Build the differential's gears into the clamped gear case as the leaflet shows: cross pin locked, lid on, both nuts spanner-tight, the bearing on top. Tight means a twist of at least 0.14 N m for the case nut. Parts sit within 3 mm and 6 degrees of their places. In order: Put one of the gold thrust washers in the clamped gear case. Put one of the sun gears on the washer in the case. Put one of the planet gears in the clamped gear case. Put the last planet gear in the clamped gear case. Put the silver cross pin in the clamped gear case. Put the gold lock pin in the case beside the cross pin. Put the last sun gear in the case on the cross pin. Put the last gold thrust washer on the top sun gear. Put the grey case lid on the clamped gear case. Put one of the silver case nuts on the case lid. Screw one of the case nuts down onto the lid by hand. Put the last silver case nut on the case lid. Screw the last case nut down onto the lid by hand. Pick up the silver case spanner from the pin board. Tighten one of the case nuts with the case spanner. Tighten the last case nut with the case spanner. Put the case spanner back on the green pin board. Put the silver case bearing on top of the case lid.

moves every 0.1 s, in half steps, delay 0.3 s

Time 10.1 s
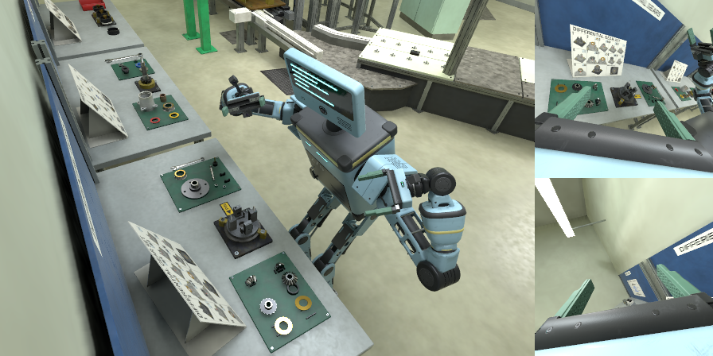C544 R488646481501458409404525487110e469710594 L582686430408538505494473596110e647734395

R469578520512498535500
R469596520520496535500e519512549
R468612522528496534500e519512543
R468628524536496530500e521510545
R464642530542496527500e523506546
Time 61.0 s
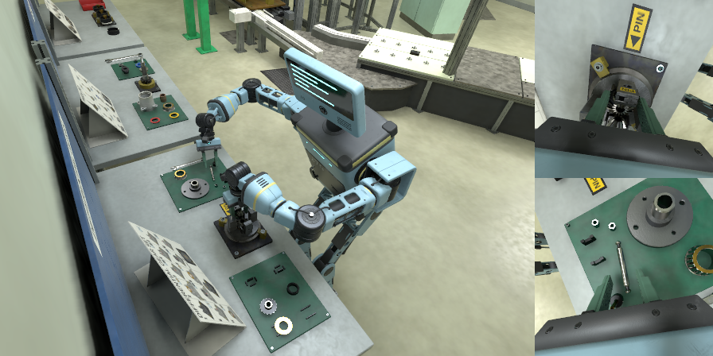C544 R448778555513588455404500472034e492719636 L486764474501600499586500550048e545716425

R500500500
R500500500500500500466
hold
hold
hold
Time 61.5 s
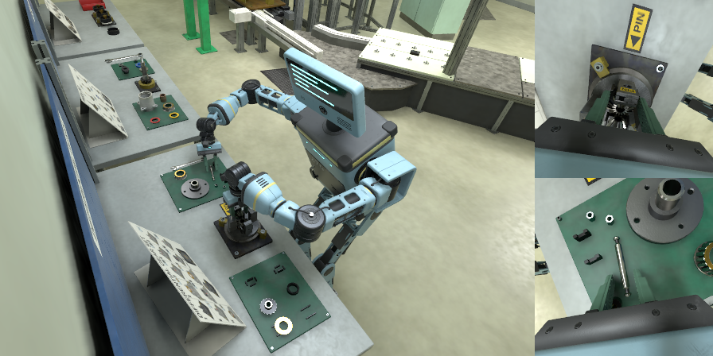C544 R448782555513588455404500472034e492720636 L486764474501600499586500550048e545716425

hold
hold
R500486500 L500472500
R500472496 L500444498500500502500
R509460479500498500500 L505426484502492506500
R521460455500494500500 L514428467503484510500
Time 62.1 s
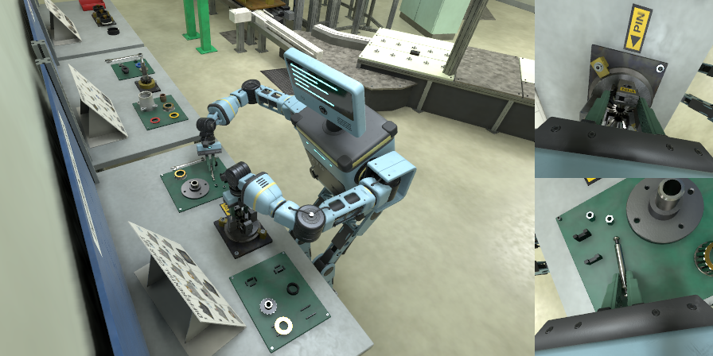C544 R448782555513588455404500472011e492720636 L486764474501600499586500550048e545716425

R529468430500490500500 L522458435505470520500
R536478412500488500500 L530494412508458529500e583506403
R538482406500488500500e461510451 L535518398510452531500
R540482408498488500500 L537522398510452533500
R538482410498488500500 L535526400510452533500
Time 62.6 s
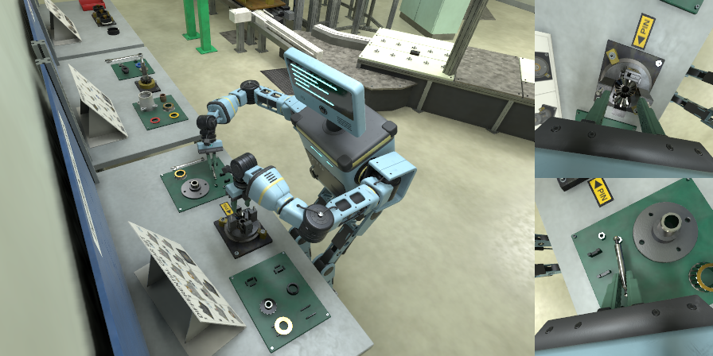C544 R452774546515588455405500469011e489720633 L489748466492600500579506561048e551709417

R538484410500488500500 L535530402510452531500
R538482408500488500500 L535530398508452531500
R538484410498488500500 L535530398508452531500
R538484414498490500500e471500426 L537530398508452533500
R535484422500490500500 L537530396508452533503
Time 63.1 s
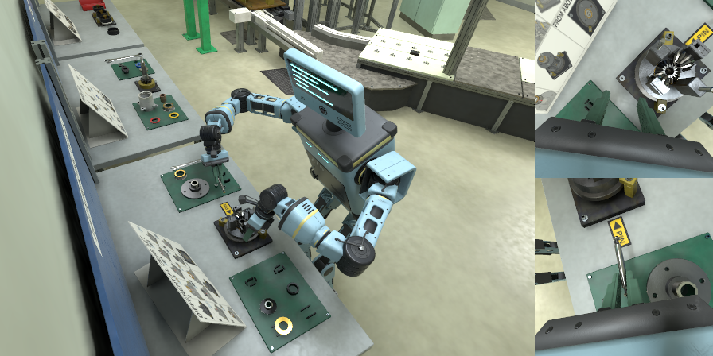C544 R462769521519588457409500458011e478723617 L498755439462593499540517590048e580717394

R526488442500492500500 L537528396508454533500
R517494461500494498500 L539530396510454533500
R507496480 L539528398508454531500
L539526402508456529500e574502505
L529520426506466524500
